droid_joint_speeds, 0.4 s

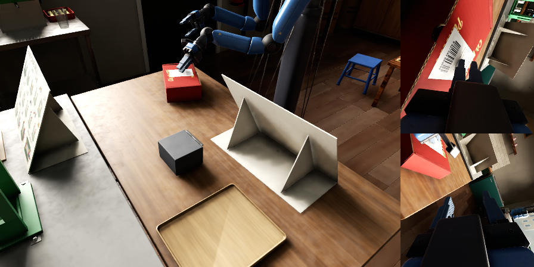R joints 22 -15 124 62 -61 -130, 503 -200 196, 84 50 -22, 34 -17 92, 60. L joints -33 13 87 -51 -69 153, 621 59 96, 78 36 -51, 46 21 86, 12. Torso joints 650. Base. Camera 983 1235 676, -29 -72 -63, -93 37 0

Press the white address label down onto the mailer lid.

[0.00, 0.00, 0.00, 0.00, 0.00, 0.00, 0.36, 0.03, 0.10, -0.09, 0.01, 0.01, -0.03, 0.87, 0.000, 0.000, 0.000, 0.000]
